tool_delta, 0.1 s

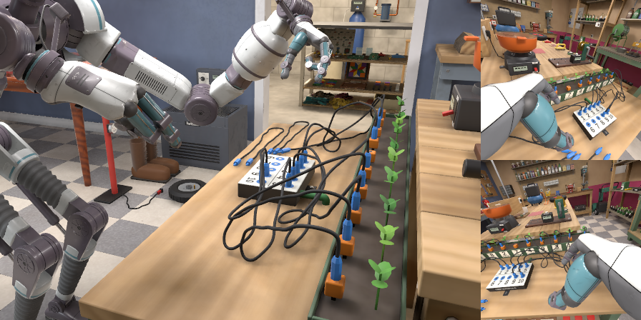R -149 213 663, 39 76 52, 81 -1 -59, 50, tips 21 9 154, 21 106 155, 9 55 93. L 164 196 1118, -36 77 -52, -81 2 59, 53, tips 22 -8 153, 21 -107 155, 8 -54 93. Base. Camera 409, 0 37 93, 100 0 0

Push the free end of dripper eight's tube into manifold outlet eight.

R500501500500500500499t501500500m500500499 L475510548490502511501t500500500i500502500m500500500 B500500500
